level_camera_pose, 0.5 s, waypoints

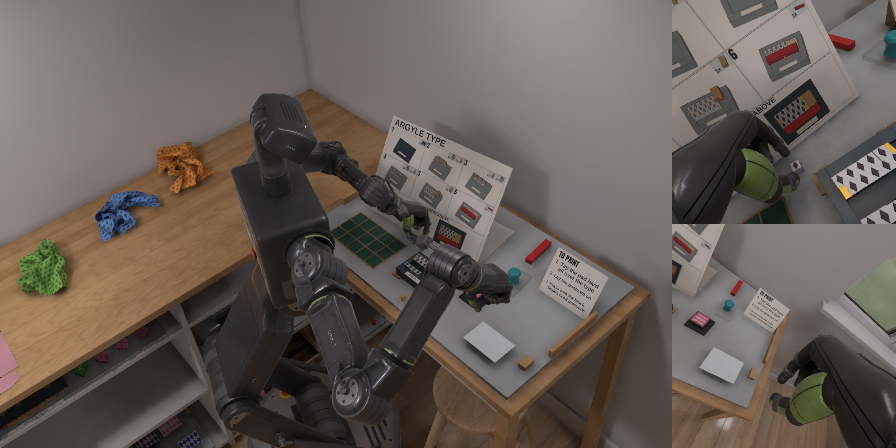R 190 1122 941, 0 100 -1, 83 0 56, 5, tips 15 32 124, 15 61 125, 6 43 74, -10 41 66, -21 39 59. L 91 1373 1412, 11 98 -18, -85 0 -53, 11, tips 15 -28 125, 15 -65 126, 6 -43 74, -10 -40 66, -21 -40 59. Base. Camera 1438, -7 67 73, 99 11 0
R548781485500600499583500556005t500500500i500500500m500500500r500500500l500500500 L523843603511598482415500447011t500500500i500500500m500500500r500500500l500500500 B500500500

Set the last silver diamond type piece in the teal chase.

R548781485500600499583501556005t500501500i500501500r500500499 L524848603511598483417500443011m500500499l499500499
